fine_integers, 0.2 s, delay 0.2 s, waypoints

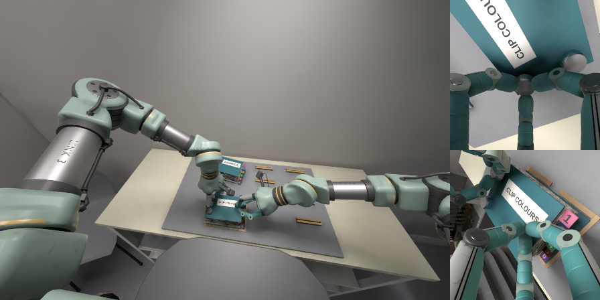R 397 -3 88, 0 77 -64, 0 -64 -77, 5, tips 0 -11 147, 8 5 147, -9 5 147. L 426 110 83, 0 0 -100, -100 -1 0, 18, tips 0 17 132, 15 -9 132, -15 -7 132. Base. Camera 109 12 631, 74 11 -67, 15 -99 0
39724,-310,8845,-22641,-14,-29,459,0,-1074,14653,805,497,14705,-927,533,14651,42563,11001,8302,22303,-22104,6,1794,0,1715,13220,1462,-860,13206,-1504,-747,13210,0,0,0

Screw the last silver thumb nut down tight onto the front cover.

39661,-391,8640,-22652,60,-3,897,0,-1033,14667,813,735,14776,-1075,986,14825,42670,10966,8227,13517,-28333,-13,387,0,1035,12835,616,-253,12617,-1055,-480,13022,45,9,4
